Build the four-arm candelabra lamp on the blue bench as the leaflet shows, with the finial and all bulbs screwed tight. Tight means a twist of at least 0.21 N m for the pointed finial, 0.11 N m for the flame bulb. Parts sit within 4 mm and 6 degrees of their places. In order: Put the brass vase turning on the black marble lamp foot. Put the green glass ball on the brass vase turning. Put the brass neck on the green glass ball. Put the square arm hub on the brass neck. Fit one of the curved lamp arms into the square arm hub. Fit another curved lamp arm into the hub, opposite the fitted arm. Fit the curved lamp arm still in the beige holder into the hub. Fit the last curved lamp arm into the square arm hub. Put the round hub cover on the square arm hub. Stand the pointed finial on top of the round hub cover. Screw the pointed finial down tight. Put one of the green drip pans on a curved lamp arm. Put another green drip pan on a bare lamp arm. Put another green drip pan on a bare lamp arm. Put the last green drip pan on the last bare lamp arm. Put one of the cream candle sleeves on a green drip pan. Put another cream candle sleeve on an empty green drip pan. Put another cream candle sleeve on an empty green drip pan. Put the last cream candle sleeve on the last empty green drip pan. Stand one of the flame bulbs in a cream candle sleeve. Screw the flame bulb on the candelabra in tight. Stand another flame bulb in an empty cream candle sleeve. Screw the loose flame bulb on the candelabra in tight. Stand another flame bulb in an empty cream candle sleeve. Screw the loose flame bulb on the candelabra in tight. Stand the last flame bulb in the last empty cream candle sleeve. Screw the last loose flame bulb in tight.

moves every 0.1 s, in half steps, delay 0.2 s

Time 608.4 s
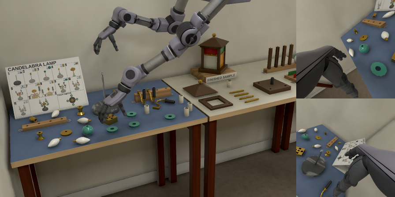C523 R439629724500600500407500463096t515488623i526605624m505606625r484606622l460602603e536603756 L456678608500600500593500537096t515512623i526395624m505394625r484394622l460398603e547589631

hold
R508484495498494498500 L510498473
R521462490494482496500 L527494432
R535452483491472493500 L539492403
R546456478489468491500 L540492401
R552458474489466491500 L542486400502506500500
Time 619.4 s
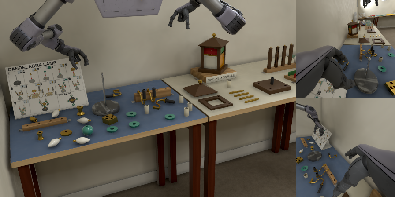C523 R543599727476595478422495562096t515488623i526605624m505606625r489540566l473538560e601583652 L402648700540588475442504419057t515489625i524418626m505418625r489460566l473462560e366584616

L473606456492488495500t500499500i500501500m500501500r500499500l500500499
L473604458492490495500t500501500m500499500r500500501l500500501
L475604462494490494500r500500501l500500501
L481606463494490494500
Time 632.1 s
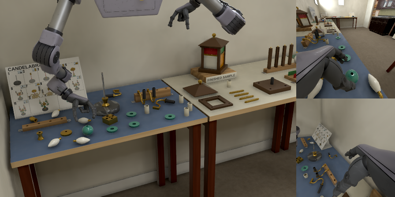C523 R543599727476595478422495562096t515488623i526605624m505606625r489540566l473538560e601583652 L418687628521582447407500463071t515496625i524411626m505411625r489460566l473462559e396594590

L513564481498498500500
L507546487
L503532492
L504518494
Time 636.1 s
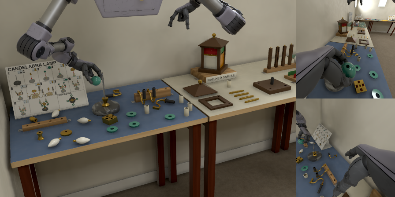C523 R543599727476595478422495562096t515488623i526605624m505606625r489540566l473538560e601583652 L429650673547582467444499417044t514484624i523425625m505425625r488458556l472460551e381586593

L517452585502474500500
L514462583502474500500
L512478553500484500500
L506492520500494500500
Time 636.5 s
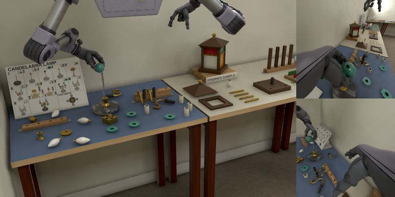C523 R543599727476595478422495562096t515488623i526605624m505606625r489540566l473538560e601583652 L432640691552582476460499408044t514484624i523425625m505425625r488458556l472460551e387594600

hold
hold
L500516498
L502532498
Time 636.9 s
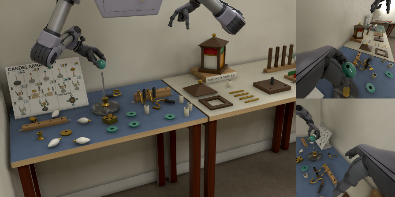C523 R543599727476595478422495562096t515488623i526605624m505606625r489540566l473538560e601583652 L433639693553582478462499407044t514484624i523425625m505425625r488458556l472460551e390596601

L502528498
L500514500
L498506500
L500506500
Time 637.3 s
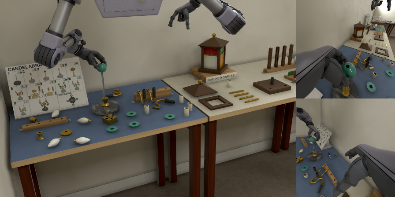C523 R543599727476595478422495562096t515488623i526605624m505606625r489540566l473538560e601583652 L433644693553582478462499407044t514484624i523425625m505425625r488458556l472460551e393598601

L500508500
L500508500
L500508502
L500508502
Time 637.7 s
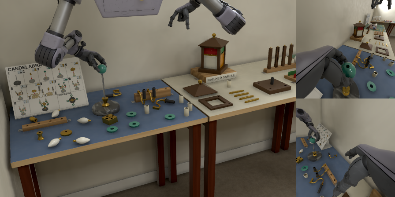C523 R543599727476595478422495562096t515488623i526605624m505606625r489540566l473538560e601583652 L433645693553582478462499407044t514484624i523425625m505425625r488458556l472460551e394598601

L500508500
L500508500
hold
hold
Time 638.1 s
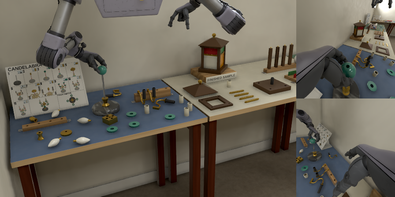C523 R543599727476595478422495562096t515488623i526605624m505606625r489540566l473538560e601583652 L433647693553582478462499407044t514484624i523425625m505425625r488458556l472460551e395599601

hold
L500542500t504473494r500499500l500499500
L500586500
L502606500
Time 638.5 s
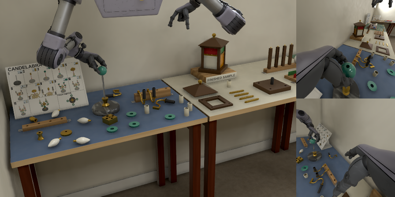C523 R543599727476595478422495562096t515488623i526605624m505606625r489540566l473538560e601583652 L433651693553582478462499407044t515484624i523425625m505425625r488458556l472460551e397600601

L500604500
L500606500
L500598500500500500500
L500568500
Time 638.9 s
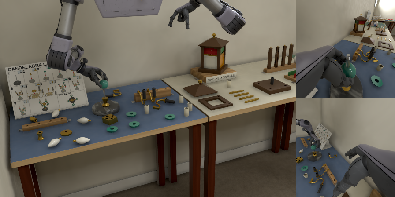C523 R543599727476595478422495562096t515488623i526605624m505606625r489540566l473538560e601583652 L433673693554581478462499407044t515484624i523425625m505425625r488457556l472460551e406605607

L502534500
L502512500
hold
hold
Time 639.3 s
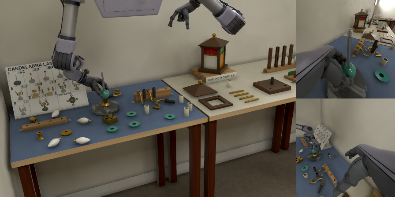C523 R543599727476595478422495562096t515488623i526605624m505606625r489540566l473538560e601583652 L433683693554581477462499408044t515484624i523425625m505425625r488457556l472460551e408607612

Lt501486498i500507499m500507498
Lt499500500i500501500m500501500
Lt500501500i500499500m500499500
hold
Lt500499500i500499500m500499500
Lt501500500i500499500m500499500
Lt500504500i501495500m500494500
Lt500507500i501491500m500491500r500502504l500502504
Lt500509500i501489500m500489500r500503506l501503506
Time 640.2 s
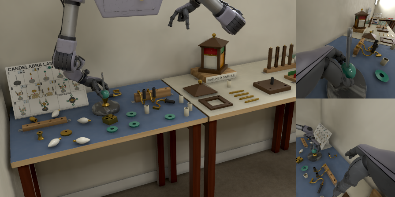C523 R543599727476595478422495562096t515488623i526605624m505606625r489540566l473538560e601583652 L433683693553581478462499407051t516488625i523422625m505422625r488457556l472460551e408607611

Li501492500m500492500r500503507
Lt500503500m500495500r500501506l500501504
Ll500500503
hold
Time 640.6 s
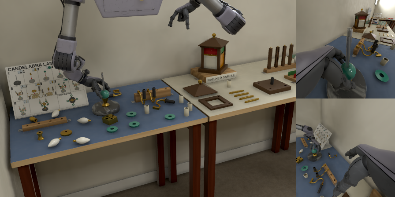C523 R543599727476595478422495562096t515488623i526605624m505606625r489540566l473538560e601583652 L433683693553581478462499407070t515496625i524411625m505411625r489460564l473463557e408607611

Lr500500501
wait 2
L477474510500506500500t500497500i500504500m500503500
L453450516500516500500t500494500i499508500m500507500
L429454512500528500500t500491500i499510500m500510500
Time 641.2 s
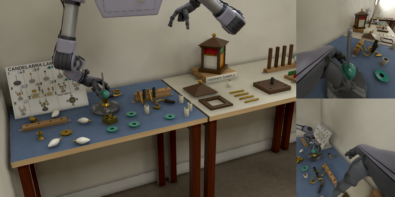C523 R543599727476595478422495562096t515488623i526605624m505606625r489540566l473538560e601583652 L432681693553581477461499408070t515496625i524412625m505411625r489460566l473462559e406607612

L422476498500534500500t500489500i499505500m500510500
L420492478500536498500t500496500i500505500m500505500
L421496464500538498500t500497500m500504500
L428500451500538500500t500501500i500501500m500501500
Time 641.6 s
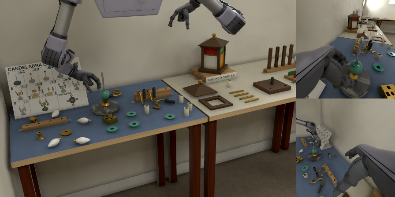C523 R543599727476595478422495562096t515488623i526605624m505606625r489540566l473538560e601583652 L416675693547582466441500419049t515485625i523421625m505422625r489460566l473462559e391602619

L434502445500538500500t500493499i500502500m500504499r500500499l500500499
L437504439500540500500t500499500i500501500m500501500r500500501l500500501
L441506436500538500500t500498500m500501500r500500501l500500501
L444510430498538500500m500499500r500500501
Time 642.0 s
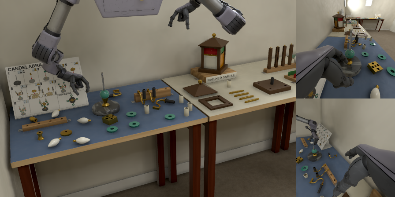C523 R543599727476595478422495562096t515488623i526605624m505606625r489540566l473538560e601583652 L402675681536582455421500438043t515482624i523423625m505425625r489460565l473462559e382598622

L448510428498538500500m500499500
L450510430500538500500l500500499
L450512428500538500500
L452514425498540502500
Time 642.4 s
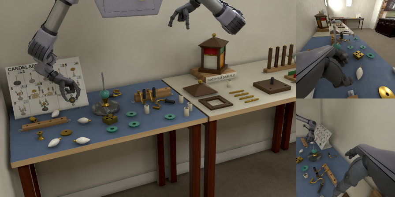C523 R543599727476595478422495562096t515488623i526605624m505606625r489540566l473538560e601583652 L390677666522582447408501462044t515483625i523424625m505424625r489460566l473462560e379596621

L454514425498540502500
L456514425500538500500
L458514425500538500500
L458516421500540500500
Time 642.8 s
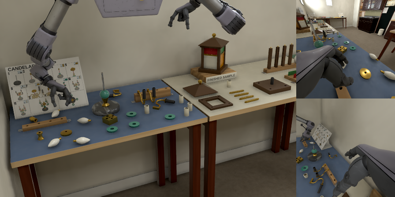C523 R543599727476595478422495562096t515488623i526605624m505606625r489540566l473538560e601583652 L380680650507582443401501489044t515483625i523424625m505424625r489460566l473462559e379595619

L462518423500538502500
L462520425500538502500
L464524423500538500500
L466530426500538500500
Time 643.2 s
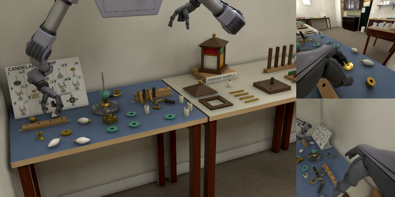C523 R543599727476595478422495562096t515488623i526605624m505606625r489540566l473538560e601583652 L370684634491582444401500517044t515483625i523424625m505424625r489460566l473462559e381595614

L471532432500536502500
L483520461500524502500
L493508487
hold
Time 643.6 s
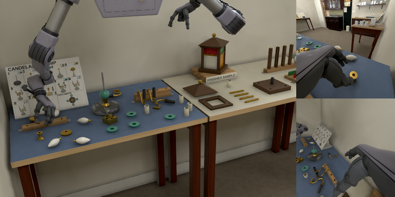C523 R543599727476595478422495562096t515488623i526605624m505606625r489540566l473538560e601583652 L364689620478582448408501539044t515483625i523424625m505424625r489460566l473462559e385597610

hold
L497532490498498502500
L495560482
L497564482
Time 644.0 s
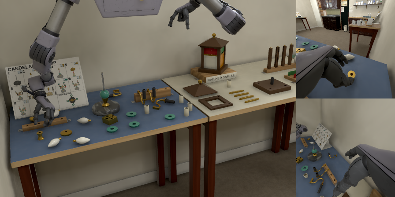C523 R543599727476595478422495562096t515488623i526605624m505606625r489540566l473538560e601583652 L363691620477582447408500540044t515483625i523424625m505424625r489460566l473462559e386598612

L495548488
L495532492
L498520496
hold
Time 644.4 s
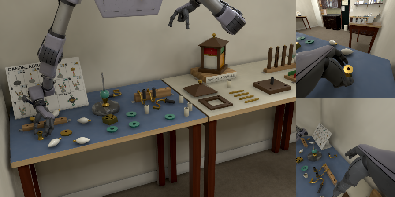C523 R543599727476595478422495562096t515488623i526605624m505606625r489540566l473538560e601583652 L362702617477582447408500539044t515483625i523424625m505424625r489460566l473462559e391603624

hold
L500500500
hold
Lt500498500i500502500m500501500
